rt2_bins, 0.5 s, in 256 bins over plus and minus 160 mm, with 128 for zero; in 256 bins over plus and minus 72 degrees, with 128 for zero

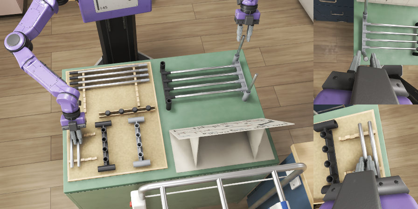R 672 -280 30, 51 -5 -86, -9 -100 0, 11. L 433 507 197, 42 -10 -90, -23 -97 0, 30. Base. Camera 1274 -91 1357, -46 12 -88, 23 97 1

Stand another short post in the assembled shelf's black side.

0 118 158 163 130 124 140 254 147 84 169 115 130 129 173 128 128 128
